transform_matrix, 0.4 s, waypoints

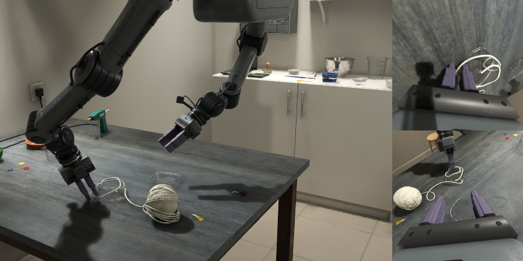R 276 6 140, 47 67 -57, 82 -57 0, 60. L 413 233 20, -21 -30 -93, -42 -83 36, 16. Base. Camera -529 1090 592, 51 -81 -29, -85 -53 -2
right matrix: 0.327 0.820 0.470 0.276 0.470 -0.573 0.672 0.006 0.820 0.001 -0.572 0.140; gripper: 0.060
left matrix: 0.883 -0.420 -0.210 0.413 -0.467 -0.832 -0.298 0.233 -0.050 0.361 -0.931 0.020; gripper: 0.016
base: 0.000 0.000 0.000

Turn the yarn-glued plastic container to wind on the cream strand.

right matrix: 0.327 0.819 0.471 0.276 0.469 -0.573 0.672 0.006 0.820 0.001 -0.572 0.140
left matrix: 0.991 -0.128 -0.038 0.394 -0.134 -0.934 -0.332 0.237 0.007 0.335 -0.942 0.031
